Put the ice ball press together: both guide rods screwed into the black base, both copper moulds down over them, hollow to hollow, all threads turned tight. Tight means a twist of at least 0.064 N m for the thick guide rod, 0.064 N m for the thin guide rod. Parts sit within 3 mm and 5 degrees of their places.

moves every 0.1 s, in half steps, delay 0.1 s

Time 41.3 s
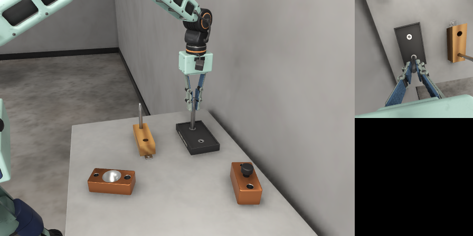C528 R515602465500600501401500488015e456495411

R498502502498610500500
R498502502498612500500
R498502502500610500500
R498502502500612500500
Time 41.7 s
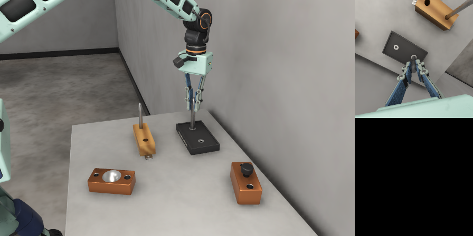C528 R515602465500600500424500565015e452494416

R498502502500610500500
R498502502500610500500
R498502502500612500500
R498502502500610500500
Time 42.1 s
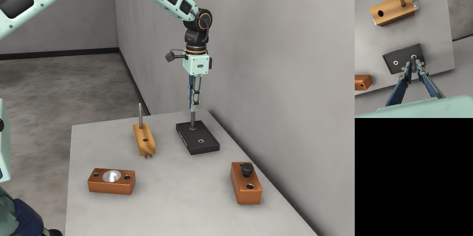C528 R515602465500600501496499600015e449494421

R498502502500610500500
R498502502500610500500
R498502502500610500500
R498502502498612500500
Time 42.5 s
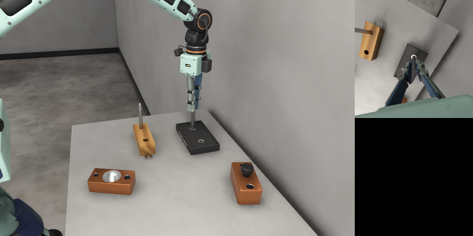C528 R515603465500600501571499570015e445495426

R498502502498610500500
R498502502500612500500
R498502500500610500500
R498502502500610500500
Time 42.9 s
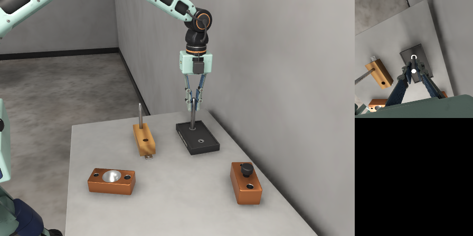C528 R515603465500600501600500495015e442497431

R498502502498612500500
R498502500498606500500
R498502500500594500500
R498502500500568500500
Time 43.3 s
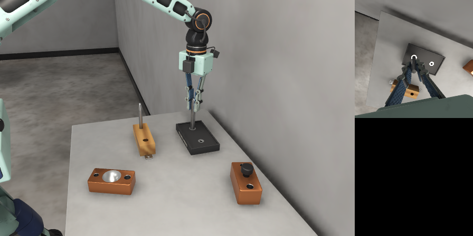C528 R515603465500600501567500425016e439499435

R498502500500532500500
hold
hold
R496502501498500500515
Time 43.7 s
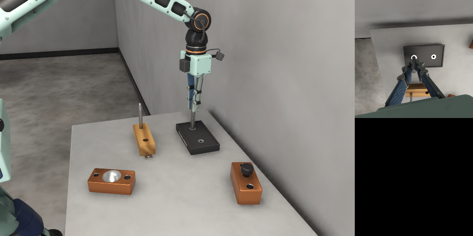C528 R515603465501600501548500412016e438500436

hold
hold
hold
R502498498500500502510
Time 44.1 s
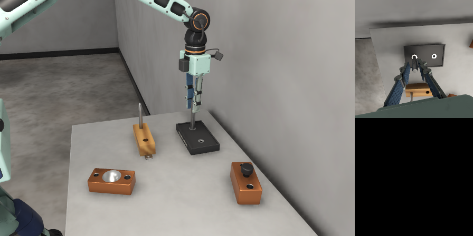C528 R515603465501600500548500412031e438500436

R502490498
R502476500
R502450500
R498432500500494500500
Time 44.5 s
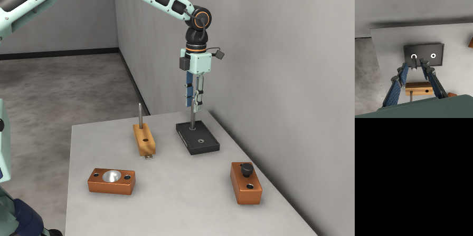C528 R515599465500600500548500412041e438498435

R487428499500468500500
R476440495500438500500
R466458495500416500500
R458472493500404500500
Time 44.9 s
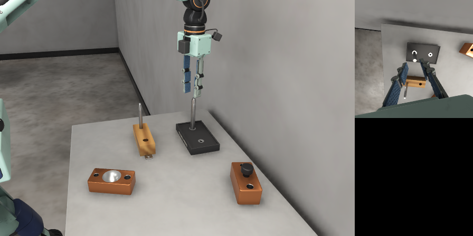C528 R511585464500600501573500432041e433487431

R453482491498402500500
R451486492498400500500
R449492492500400502500
R449494492500400502500
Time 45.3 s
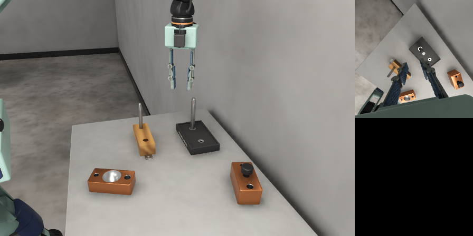C528 R501581463501600500600499499041e428478424

R449496492500398500500
R449500492498400500500
R449502490498400502500
R451504492498402502500
